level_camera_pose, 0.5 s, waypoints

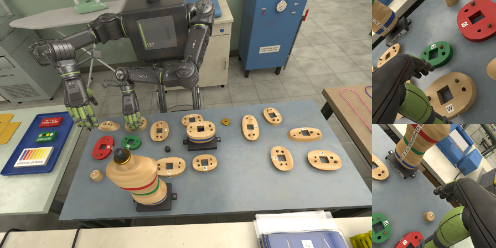R -393 476 453, -1 100 1, 27 1 -96, 96, tips 15 -10 124, 22 104 125, 4 104 125, -13 105 122, -28 104 103. L -344 691 595, 1 100 1, -8 -1 100, 96, tips 15 9 124, 21 -103 125, 4 -103 125, -13 -104 121, -28 -102 103. Base. Camera 738, -9 78 61, 99 11 0
R402619363499600501527501404096t500500500i500500500m500500500r500500500l500500500 L414673399501600501492499600096t500500500i500500500m500500500r500500500l500500500 B500500500

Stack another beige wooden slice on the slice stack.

L414680399501600501492499600096t500501500i500499500l499501500
